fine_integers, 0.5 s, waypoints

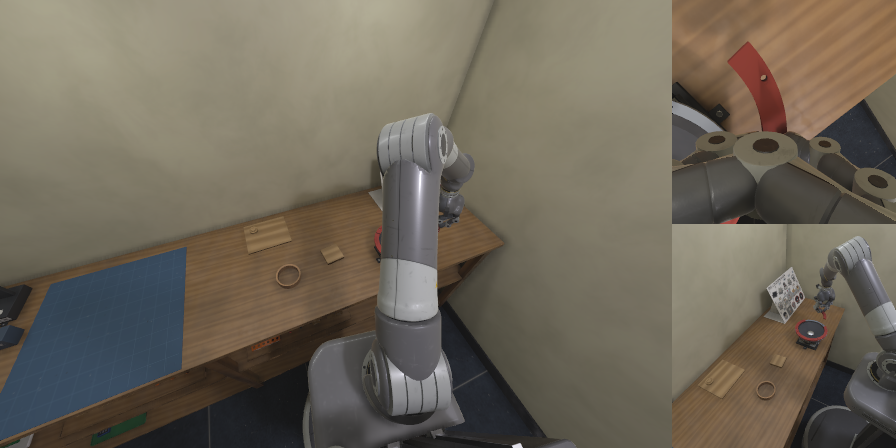R 520 -393 171, -1 -18 -98, -50 -85 16, 6, tips 0 -23 166, 30 -53 61, 0 6 174, -30 -54 58. Base. Camera 17 140 864, 64 -13 -75, -20 -98 0
52001,-39295,17142,28619,-7735,602,572,0,-2347,16650,3034,-5280,6072,0,555,17379,-3034,-5432,5814,0,0,0

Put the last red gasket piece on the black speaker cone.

53408,-33841,15682,28300,1766,426,0,0,-1822,16431,3034,-5159,6029,0,-246,16963,-3034,-5305,5775,-1,0,2
